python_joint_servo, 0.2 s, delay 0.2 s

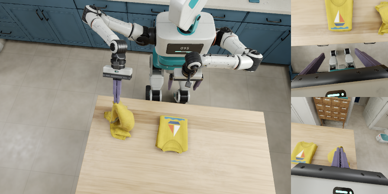R joints 4 119 25 119 -83 67 -130, 481 -363 308, 70 -8 -71, -13 -99 -1, 2. L joints 118 9 -83 88 118 -102 84, 372 -21 237, 0 0 -100, 0 -100 0, 128. Torso joints 315. Base. Camera 831 -217 1155, -40 0 -92, -1 100 0
right.servo_j([0.066, 2.072, 0.437, 2.076, -1.447, 1.167, -2.271])
right.gripper.move(0.002)
left.servo_j([2.057, 0.150, -1.444, 1.529, 2.053, -1.773, 1.461])
left.gripper.move(0.128)
torso.move(0.315)
base.move(0.000, 0.000, 0.000)

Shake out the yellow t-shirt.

right.servo_j([0.075, 2.120, 0.534, 1.944, -1.354, 1.149, -2.426])
right.gripper.move(0.000)
